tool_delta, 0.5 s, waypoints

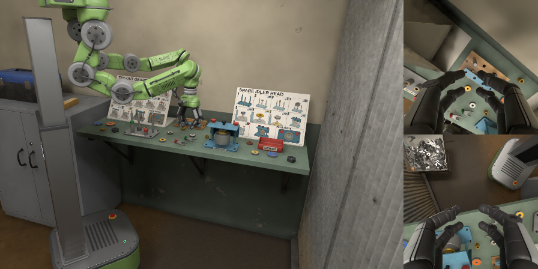R -41 456 1248, 0 100 0, -88 0 47, 29, tips 18 -23 147, 18 22 146, -18 22 146, -18 -23 146. L -114 449 1728, -2 100 0, 95 2 32, 21, tips 18 19 147, 18 -18 147, -18 -18 146, -18 19 146. Base. Camera 626, 2 37 93, 100 -4 0

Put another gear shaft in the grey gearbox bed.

R501500500500500500501t500500500i500500500m500500500r500500500 L503511525498500500499t500500499i500500499m500500500r500500500
